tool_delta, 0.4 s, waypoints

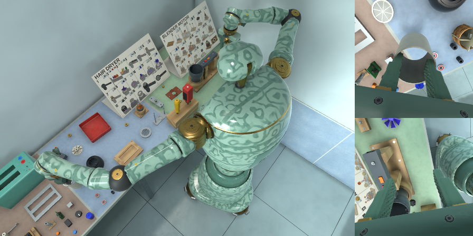R 234 983 1006, 1 100 0, 73 0 -69, 58. L -518 1068 316, 0 100 0, 100 0 8, 33. Base. Camera 2029, -3 86 50, 100 4 0

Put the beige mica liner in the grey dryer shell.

R500500500 L576572463500500499502 B500500500
